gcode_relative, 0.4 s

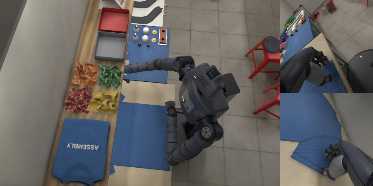R 536 -363 26, 0 0 -100, 80 60 0, 31, tips 15 23 124, 21 70 125, 4 70 125, -12 71 122, -28 72 110. L 132 -103 25, 0 0 -100, 36 93 0, 31, tips 15 -23 124, 21 -70 125, 4 -70 125, -12 -71 122, -27 -73 109. Base. Camera 557 421 1784, -12 -38 -92, -96 26 1

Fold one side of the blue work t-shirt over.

T1 G91 G1 X0.2 Y-0.3 Z-8.0 A0.0 B0.0 C0.0 S31.6
T2 G91 G1 X-0.1 Y-0.2 Z-8.1 A0.0 B0.0 C0.0 S31.5
